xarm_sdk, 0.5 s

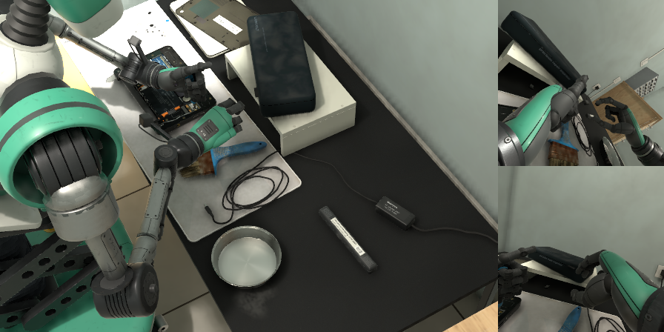R 534 52 146, 57 48 -67, 79 -7 61, 32, tips 15 23 125, 24 70 125, 6 70 125, -10 40 66, -21 39 59. L 509 148 130, -5 -100 4, -100 5 -2, 0, tips 67 -95 80, 23 -42 60, 5 -41 60, -12 -35 48, -29 -44 57. Camera 126 -988 1412, 24 56 -79, 88 -47 -6
right.set_servo_cartesian([533.7, 52.4, 145.8, 137.4, -24.8, 106.0])
right.set_gripper_position(283)
right.move_thumb(14.6, 23.1, 124.6)
right.move_index(23.6, 69.9, 125.2)
right.move_middle(5.9, 70.4, 124.8)
right.move_ring(-9.7, 40.5, 65.9)
right.move_little(-21.4, 38.8, 59.4)
left.set_servo_cartesian([508.8, 148.2, 130.4, -23.3, -87.6, 110.2])
left.set_gripper_position(0)
left.move_thumb(66.8, -94.6, 79.7)
left.move_index(22.5, -42.0, 59.6)
left.move_middle(5.4, -40.9, 60.0)
left.move_ring(-11.8, -34.8, 48.2)
left.move_little(-29.0, -43.8, 57.0)

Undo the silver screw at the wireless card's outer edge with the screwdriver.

right.set_servo_cartesian([533.9, 52.4, 145.2, 137.5, -24.8, 105.9])
right.set_gripper_position(280)
right.move_thumb(15.0, 22.9, 123.9)
right.move_index(23.5, 69.5, 125.5)
right.move_little(-21.3, 38.9, 59.1)
left.set_servo_cartesian([483.3, 156.9, 128.9, -16.2, -86.7, 79.8])
left.move_thumb(65.0, -95.7, 79.5)
left.move_index(22.7, -44.5, 55.9)
left.move_middle(5.2, -43.6, 55.7)
left.move_ring(-11.8, -37.6, 47.5)
left.move_little(-29.1, -44.6, 56.9)
